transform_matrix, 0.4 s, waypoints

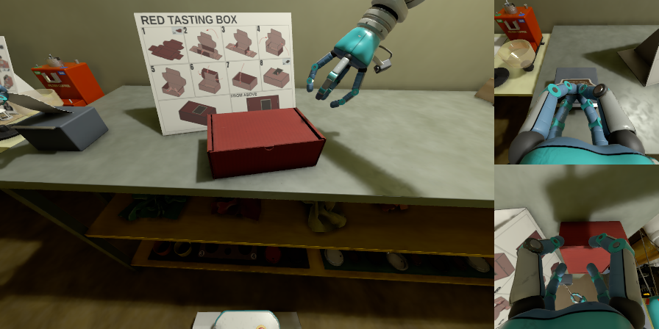R 559 -181 123, -8 45 -89, -80 51 33, 52, tips 0 -33 124, 33 0 123, 0 33 123, -32 0 123. L 489 486 154, 88 -3 -48, 31 -72 61, 0, tips 0 6 122, 6 0 122, 0 -7 122, -7 0 122. Base. Head 0 43. Camera 160 0 269, 73 0 -68, 0 -100 0
right matrix: -0.598 -0.798 -0.076 0.559 -0.733 0.507 0.452 -0.181 -0.322 0.326 -0.889 0.123; gripper: 0.052; thumb: 0.000 -0.033 0.124; index: 0.033 0.000 0.123; middle: 0.000 0.033 0.123; ring: -0.032 0.000 0.123
left matrix: 0.365 0.314 0.876 0.489 0.688 -0.725 -0.027 0.486 0.627 0.613 -0.481 0.154; gripper: 0.000; thumb: 0.000 0.006 0.122; index: 0.006 0.000 0.122; middle: 0.000 -0.007 0.122; ring: -0.007 0.000 0.122
base: 0.000 0.000 0.000
head: -0.001 0.750

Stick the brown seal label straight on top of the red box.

right matrix: -0.599 -0.797 -0.076 0.559 -0.733 0.507 0.453 -0.181 -0.322 0.326 -0.889 0.123; gripper: 0.053; thumb: 0.000 -0.034 0.123; ring: -0.033 0.000 0.123
left matrix: 0.354 0.326 0.877 0.492 0.694 -0.719 -0.013 0.449 0.626 0.613 -0.481 0.186; thumb: 0.000 -0.003 0.116; index: -0.007 0.000 0.113; middle: -0.001 0.005 0.115; ring: 0.006 0.000 0.114
